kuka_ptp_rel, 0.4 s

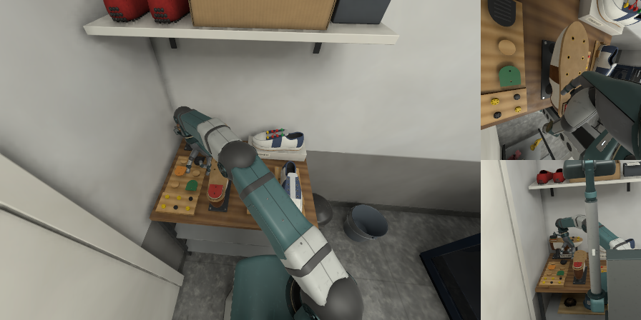R joints -41 63 45 100 87, 467 400 177, -70 18 -69, 34 -76 -55, 50, tips 15 3 124, 15 91 125, 6 43 74. Torso joints 652. Base. Head 5 50. Camera 17 180 813, 64 6 -77, 9 -100 0

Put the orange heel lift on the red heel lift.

PTP_REL {A1 -0.67, A2 -0.70, A3 1.74, A4 -15.05, A5 -24.71}
GRIP(50.0)
